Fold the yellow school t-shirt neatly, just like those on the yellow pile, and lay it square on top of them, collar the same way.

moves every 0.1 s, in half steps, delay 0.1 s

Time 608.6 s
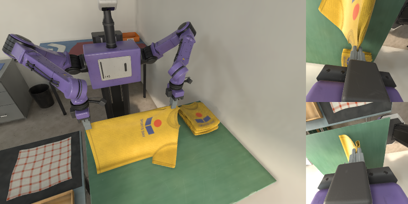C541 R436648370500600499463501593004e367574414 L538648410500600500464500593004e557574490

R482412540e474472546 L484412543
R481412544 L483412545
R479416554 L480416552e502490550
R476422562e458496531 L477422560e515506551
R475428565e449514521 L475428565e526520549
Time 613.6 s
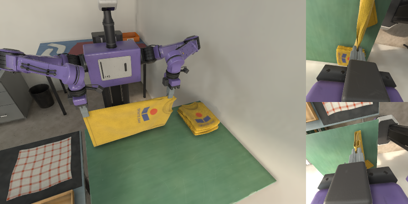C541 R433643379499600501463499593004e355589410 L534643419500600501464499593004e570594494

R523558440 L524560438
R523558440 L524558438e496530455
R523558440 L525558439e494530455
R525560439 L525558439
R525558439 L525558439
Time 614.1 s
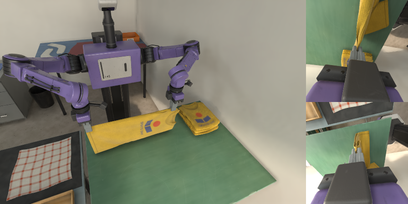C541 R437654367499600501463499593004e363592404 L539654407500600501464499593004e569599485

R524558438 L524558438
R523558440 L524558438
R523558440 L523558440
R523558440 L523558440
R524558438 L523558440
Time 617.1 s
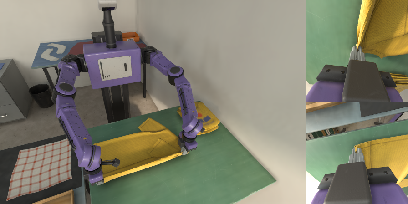C541 R453695327500600501463499593004e408623395 L555695366499600501464499593005e543625448

R502526494 L502526494
R501520496 L501518496
hold
hold
hold
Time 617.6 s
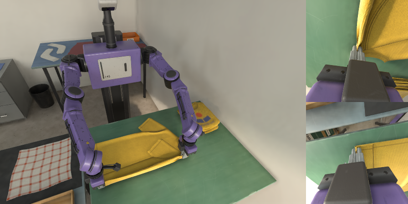C541 R454700326500600500463500593004e414629398 L555700365500600500464500593005e538628446

hold
hold
R500498500500500500519 L500500500500500500518
R500496500500500500540 L500496500500500500540
R500494500500500500532 L500494500
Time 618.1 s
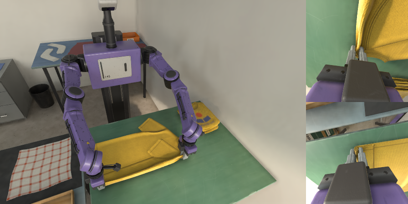C541 R454700326500600500463500593028e414629398 L555700365500600500464500593029e538628446

R500492500500500500513 L500492500500500500513
R500490500 L500492500
R500486500 L500486500
R499470504 L499468504
R497450507 L497448507
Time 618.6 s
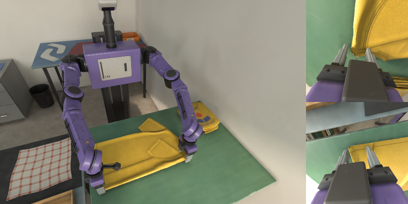C541 R454698325500600500463500593056e413628397 L555698365500600500464500593056e538628446

R496432509 L496434509e538462523
R496428511 L496430511
R496448509 L497448507
R498472506 L500470504
hold
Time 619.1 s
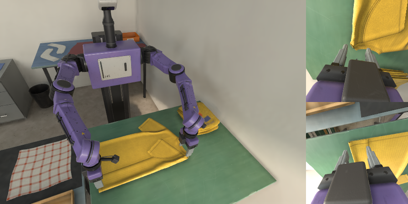C541 R453687327500600500463500593056e406618395 L555687367500600500464500593056e545621449

hold
hold
hold
R491486524 L486484531
R481474550 L472472562
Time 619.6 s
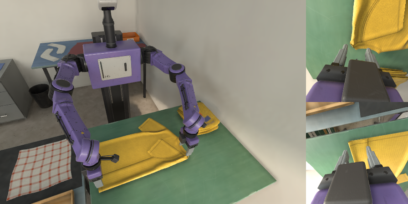C541 R453686327500600500463500593056e405617395 L555686367500600500464500593056e545620449

R470460572 L459458589
R467456586 L452452602e583452590
R466456588 L452450604
R467462586 L452456602
R468476584 L451470601
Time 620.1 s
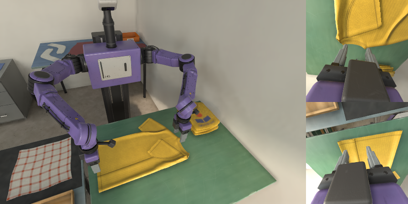C541 R447679341500600499463501593056e387607394 L547678384501600499464501593056e560611464

R468490584 L446484601e540478573
R467504586 L442496602e534488567
R465510585 L440502601e530496561
R465514585 L439504599
R465514585 L441504599
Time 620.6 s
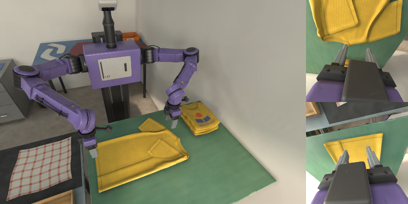C541 R441678358500600499463501593056e371603397 L536675403500600499464501593056e569607479

R467514586 L440504601
R467512586 L440504601
R467512586 L440504601e516502549
R469512580 L443502594e515508544
R478508558 L458502570e508506529
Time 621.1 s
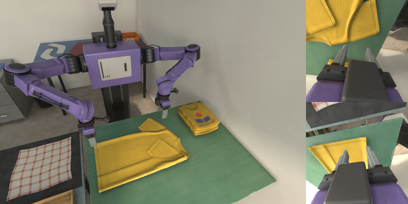C541 R434680375500600500463500593056e359602402 L524676423500600499464501593056e573606489

R488504532
hold
R499502502
hold
hold
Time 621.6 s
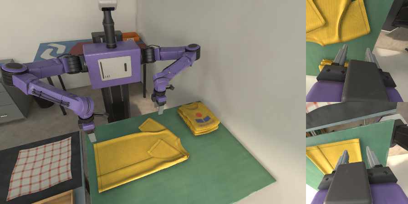C541 R432681381500600500463500593056e355603404 L521676430500600500464500593056e574606493

R501516498500502500494 L482522502500500500494
R505532493500502500488 L467546502500500500488
R506548490 L452566503
R507552488500500500494 L447572503500500500494
R507552488 L445572505
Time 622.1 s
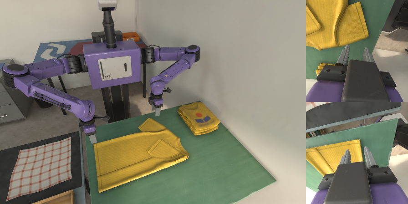C541 R433686380500600500464500593038e356604403 L516683430500600501464500593038e573607489

R506550490 L448570506e484528447
R505548493e511528489 L462562505
R502548494e510526491 L478554500
R501546498 L492550499
R500544500 L498546499
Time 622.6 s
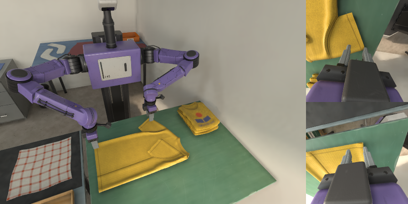C541 R434696378499600500464500593038e359609400 L508696431500600501464500593038e570612479

R500536500 L499536502
R500526500 L499526502
R500518500 L502518501
R499514502 L502514501
R499510502
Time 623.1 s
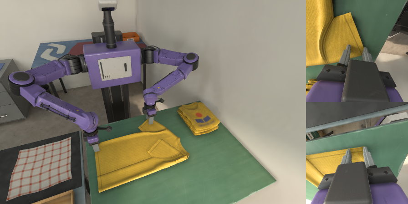C541 R434702378500600500464500593038e361612399 L508702431500600500464500593038e569615477

hold
hold
R500504500501500498490 L500504500500500500490
hold
hold
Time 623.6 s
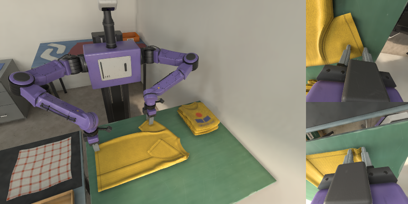C541 R434703378500600500464500593028e361612399 L507703431500600500464500593038e569616477

hold
hold
hold
R500504500502500501490 L500502500500500500490
hold
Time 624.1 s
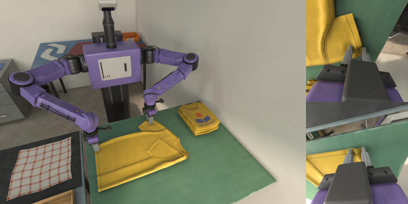C541 R434703378501600500464501593028e360612399 L507703431500600500464500593019e569616477

hold
hold
R500504500500500500491 L500504500500500500491
hold
R499504502500500500495 L500504500500500500495
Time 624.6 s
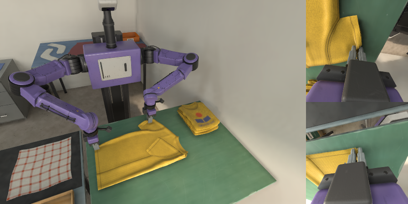C541 R434703378500600500464500593009e361612399 L507703431500600500464500593010e569616477

R499504502500500500495 L500504500500500500495
hold
hold
hold
R500504500502500501490
hold
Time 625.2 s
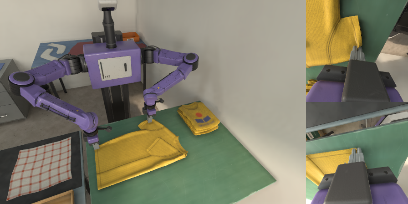C541 R434703378501600499464501593004e361612399 L507703431500600500464500593003e569616477

hold
hold
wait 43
R499494502 L501492503
R497488507 L500484506
R494486517 L494480515
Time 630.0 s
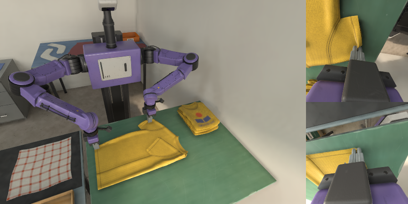C541 R434703378500600500464500593003e361612399 L507702431500600500464500593003e569615478

R489488528 L490482526
R485492535 L485486535
R484496537 L485490539
R486498537 L485492539e503498510
R486498537 L486494537e505500510
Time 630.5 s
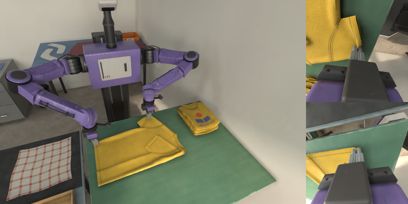C541 R431701384500600500464500593003e357611401 L505699436500600499464501593003e570613480

R486498537 L486494537502500501500e505502510
R486498537 L486494535e502500507
R490498526 L489494528e503500508
R494500515
R498500506
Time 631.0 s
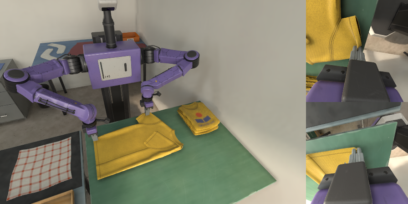C541 R429700390500600500464500593003e353611403 L503698443500600500464500593003e571613482

hold
hold
hold
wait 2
R501494496 L504482491
R503490493 L508462479
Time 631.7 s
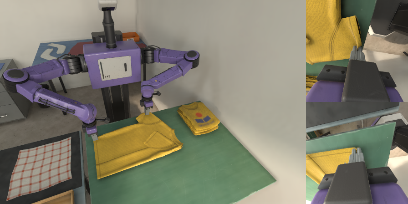C541 R429700391500600500464500593003e353611403 L502698444500600500464500593003e571613482

R504486491 L511444470
R504486491 L513438466
R504484489504500501500 L514440463
R506484485509500504500 L516442457e497478503
R506482483513500505500 L519444451
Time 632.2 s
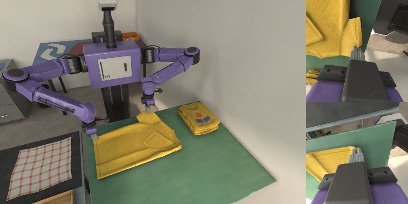C541 R429697389500600501464499593003e353610403 L505687438500600500464500593003e571608483

R507484481515498506500 L520444448
R507484481519498507500 L522450442504500501500
R508486479522500509500 L526458437509500504500
R508488479524500511500 L526464431513500505500
R509490478525500512500 L528468427515500506500e482492463
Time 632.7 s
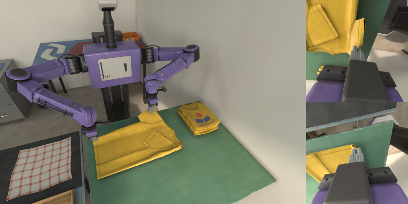C541 R431694385495599513464486592003e358608401 L509677427499600503464497593003e569604482

R509494478528500511500 L528478427515500506500e479500455
R508496479530500511500 L528490427517500506500e476508450
R508498479532500512500 L527502429519500507500
R508500479532500512500 L528508427521500508500
R507504481532500512500 L527518429521500508500
